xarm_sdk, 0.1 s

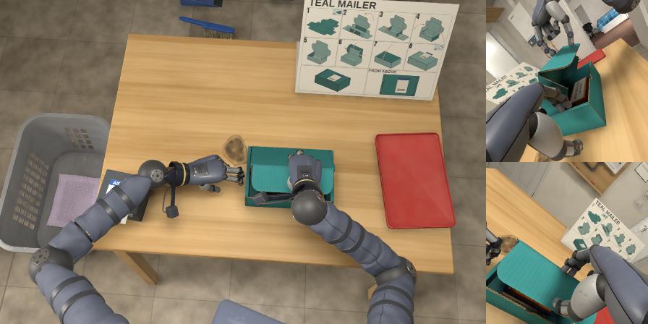R 530 -86 932, 18 0 -98, 98 1 18, 44, tips 15 17 124, 24 76 125, 6 77 125, -10 40 66, -22 39 60. L 538 85 831, 9 -43 -90, -26 86 -44, 55, tips 15 -12 124, 24 -81 125, 6 -82 125, -10 -40 66, -22 -39 60. Base. Camera 55 11 2124, 39 3 -92, 5 -100 -1
right.set_servo_cartesian([529.6, -85.7, 932.5, 169.8, 0.1, 90.5])
right.set_gripper_position(388)
right.move_thumb(14.7, 17.3, 124.1)
right.move_index(23.7, 75.5, 125.4)
right.move_middle(6.3, 76.6, 125.5)
right.move_ring(-10.0, 40.0, 66.1)
right.move_little(-21.6, 39.3, 59.6)
left.set_servo_cartesian([537.8, 85.2, 831.5, -153.9, -2.0, -164.0])
left.set_gripper_position(485)
left.move_thumb(15.2, -12.0, 124.3)
left.move_index(23.6, -81.3, 125.2)
left.move_middle(6.1, -82.2, 125.1)
left.move_ring(-10.3, -39.8, 65.8)
left.move_little(-21.6, -38.9, 59.7)
base.move(0.0, 0.0, 0.0)

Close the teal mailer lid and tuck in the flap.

right.set_servo_cartesian([530.7, -86.0, 931.4, 170.0, 0.1, 90.4])
right.set_gripper_position(401)
right.move_thumb(14.5, 16.7, 124.3)
right.move_index(24.4, 79.8, 125.9)
right.move_middle(6.3, 74.7, 124.6)
right.move_ring(-10.0, 40.0, 66.3)
right.move_little(-21.2, 38.5, 59.7)
left.set_servo_cartesian([538.0, 70.3, 822.7, -150.6, -0.5, -173.6])
left.set_gripper_position(480)
left.move_thumb(15.4, -12.8, 124.0)
left.move_index(23.6, -81.2, 125.2)
left.move_ring(-10.4, -39.8, 65.8)
left.move_little(-21.3, -38.9, 59.8)
base.move(-0.2, 0.0, 0.0)
